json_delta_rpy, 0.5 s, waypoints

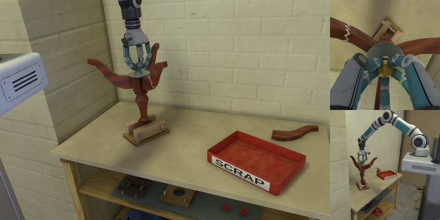R 678 -167 325, 0 0 -100, 86 52 0, 22, tips 0 -19 145, 19 -5 146, 11 17 146, -11 14 146, -17 -7 145. Base. Camera -367 -483 626, 89 19 -42, 17 -98 -8

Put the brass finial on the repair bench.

{"arm": {"position": {"x": -0.5, "y": -0.2, "z": 4.9}, "rotation": {"roll": 0.0, "pitch": 0.1, "yaw": 61.0}, "grip": 0.04, "thumb": {"thumb_x": 0.0, "thumb_y": 26.5, "thumb_z": -18.9}, "index": {"index_x": -36.9, "index_y": 9.8, "index_z": -30.8}, "middle": {"middle_x": -21.8, "middle_y": -32.9, "middle_z": -32.1}, "ring": {"ring_x": 23.7, "ring_y": -32.2, "ring_z": -34.0}, "little": {"little_x": 35.0, "little_y": 15.0, "little_z": -31.0}}, "base": {"forward": -0.1, "left": 0.0, "turn_left": 0.0}}
